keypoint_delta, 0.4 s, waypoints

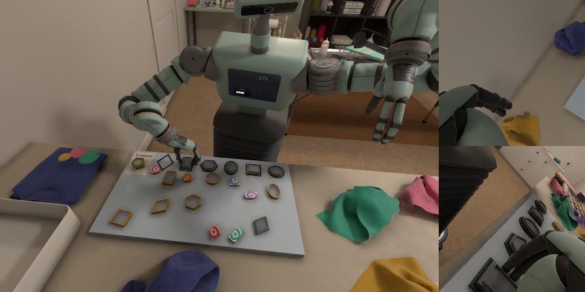R -92 529 526, 0 100 0, 100 0 -8, 30, tips 13 14 105, 18 58 106, 3 57 105. L 319 254 371, 0 100 0, 28 0 96, 81, tips 13 10 103, 18 -89 104, 3 -90 105. Base. Camera 560, 2 66 75, 100 -2 0

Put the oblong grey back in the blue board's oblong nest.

R501488499480499501519500498t500492499i500512499m500514500 L500500500500500499500500499 B500500500
